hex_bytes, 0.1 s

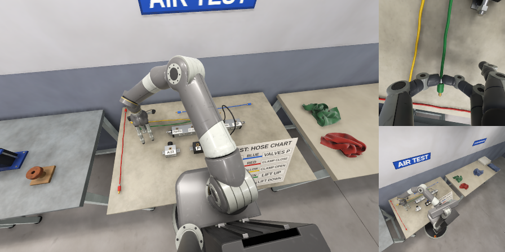R -304 799 500, 0 100 0, 33 0 -94, 2, tips 0 -15 158, 30 94 177, 0 10 160, -30 99 175. Base. Camera 849, 0 84 54, 100 0 0

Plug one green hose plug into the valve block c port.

8428027EE80080081DFFF800800800800800800800800800800800800800800800
